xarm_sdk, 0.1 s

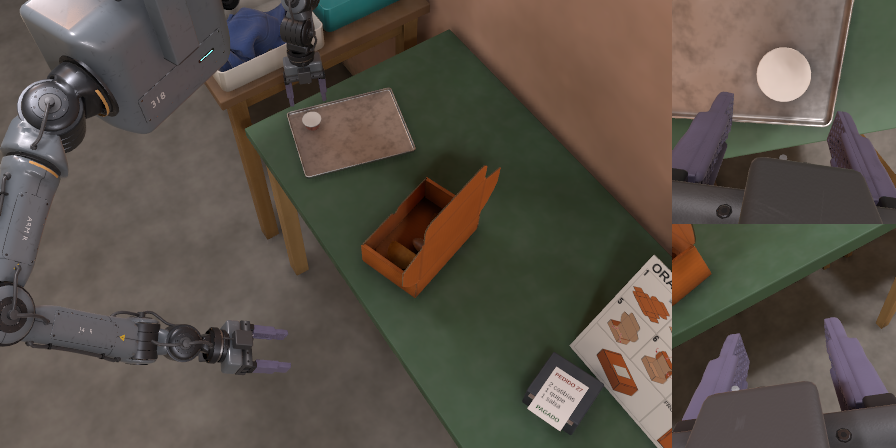R 458 -234 189, 63 60 -50, 69 -72 0, 60. L 27 384 94, 12 -12 -99, -69 -72 0, 74. Base. Camera 980 -588 1618, -36 39 -85, 80 60 -7
right.set_servo_cartesian([457.6, -234.1, 189.3, 179.7, -60.2, 44.2])
right.set_gripper_position(545)
left.set_servo_cartesian([27.2, 384.2, 93.7, 179.9, -9.9, -44.0])
left.set_gripper_position(672)
base.move(0.0, 0.0, 0.0)

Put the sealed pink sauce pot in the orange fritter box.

right.set_servo_cartesian([457.3, -234.3, 189.3, 179.7, -60.1, 44.2])
left.set_servo_cartesian([35.5, 377.3, 70.7, 179.9, -9.9, -44.0])
left.set_gripper_position(636)
base.move(0.1, 0.1, 0.0)
